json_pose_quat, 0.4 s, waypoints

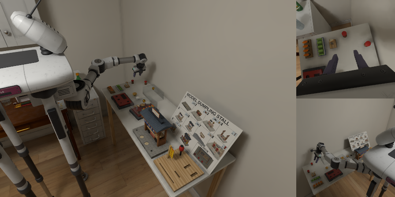R 833 355 148, 2 47 -88, 100 -3 0, 50. Base. Camera 154 -918 862, 44 70 -56, 85 -53 1
{"arm": {"position": [0.833, 0.355, 0.148], "rotation": [0.169, -0.697, -0.675, -0.176], "gripper": 0.050}, "base": [0.000, 0.000, 0.000]}

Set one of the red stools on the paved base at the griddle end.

{"arm": {"position": [0.833, 0.355, 0.147], "rotation": [0.168, -0.697, -0.675, -0.175]}, "base": [0.004, 0.062, -0.002]}
